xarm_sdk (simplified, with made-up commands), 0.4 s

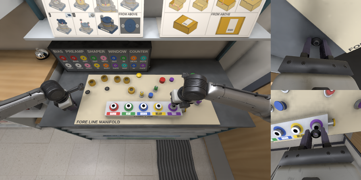R 456 -208 116, 14 0 -99, 0 -100 0, 29. L 478 375 16, 0 0 -100, -86 -50 0, 29. Base. Head 0 59. Camera 228 0 605, 52 0 -85, 0 -100 0
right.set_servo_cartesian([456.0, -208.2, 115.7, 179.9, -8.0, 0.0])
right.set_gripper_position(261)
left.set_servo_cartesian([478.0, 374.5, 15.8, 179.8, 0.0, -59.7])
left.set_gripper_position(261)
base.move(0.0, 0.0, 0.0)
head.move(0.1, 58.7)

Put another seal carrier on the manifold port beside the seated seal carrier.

right.set_servo_cartesian([454.9, -208.0, 111.4, 179.9, -7.9, -0.1])
right.set_gripper_position(0)
left.set_servo_cartesian([478.2, 374.6, 15.8, 179.7, 0.0, -59.7])
left.set_gripper_position(0)
base.move(0.0, 0.2, 0.0)
head.move(0.0, 58.7)
